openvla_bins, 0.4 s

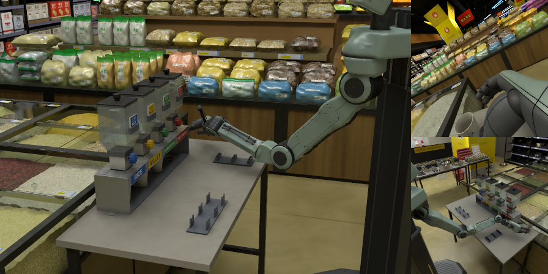R -71 -43 2349, -77 24 60, 53 -28 80, 74, tips 20 9 149, 31 102 150, 9 102 150, -13 49 79. Base. Camera 1512, -1 -95 -32

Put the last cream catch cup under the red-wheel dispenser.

113 141 142 124 127 131 143 128 132 128 128 125 128 128 123 128 128 128 128 128 128 128
